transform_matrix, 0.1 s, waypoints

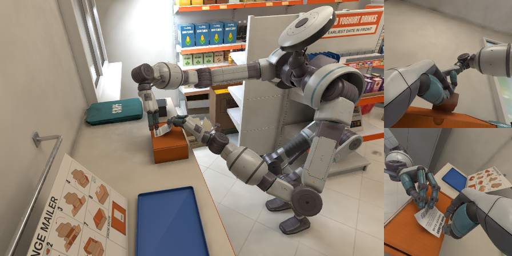R 890 -24 928, 0 -4 -100, 1 100 -4, 20, tips 22 38 153, 30 78 155, 6 78 154. L 798 -21 931, 73 -68 -12, -42 -30 -86, 0, tips 17 -58 150, 31 -60 153, 5 -70 155. Base. Camera 916 999 1509, -18 -84 -52, -97 23 -3
right matrix: -1.000 0.011 0.004 0.890 0.011 0.999 -0.043 -0.024 -0.004 -0.043 -0.999 0.928; gripper: 0.020; thumb: 0.022 0.038 0.153; index: 0.030 0.078 0.155; middle: 0.006 0.078 0.154
left matrix: -0.542 -0.421 0.727 0.798 -0.675 -0.298 -0.675 -0.021 0.501 -0.857 -0.123 0.931; gripper: 0.000; thumb: 0.017 -0.058 0.150; index: 0.031 -0.060 0.153; middle: 0.005 -0.070 0.155
base: 0.000 0.000 0.000

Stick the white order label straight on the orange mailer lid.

right matrix: -1.000 0.011 0.004 0.890 0.011 0.999 -0.043 -0.025 -0.004 -0.043 -0.999 0.929; gripper: 0.019; thumb: 0.022 0.038 0.154
left matrix: -0.547 -0.422 0.723 0.796 -0.672 -0.294 -0.680 -0.021 0.500 -0.857 -0.123 0.928; thumb: 0.026 -0.083 0.137; index: 0.029 -0.043 0.144; middle: 0.006 -0.056 0.148
